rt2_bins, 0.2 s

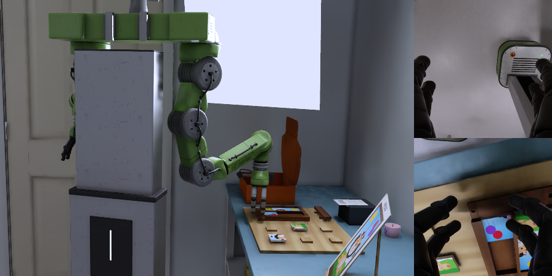R 309 -386 59, 0 0 -100, 100 8 0, 63, tips 18 -39 147, 18 39 147, -18 39 146, -18 -39 146. L 355 393 187, 0 0 -100, 0 -100 0, 126, tips 18 74 147, 18 -74 147, -18 -74 147, -18 74 147. Base. Camera -1335 -558 560, 96 23 -14, 23 -97 3

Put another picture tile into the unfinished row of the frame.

0 95 113 128 128 127 62 130 128 128 128 128 128 128 128 128 128 128 128 128 128 128 128 128 128 128 0 128 128 128 128 128 128 128 128 128 128 128 128 128 128 128
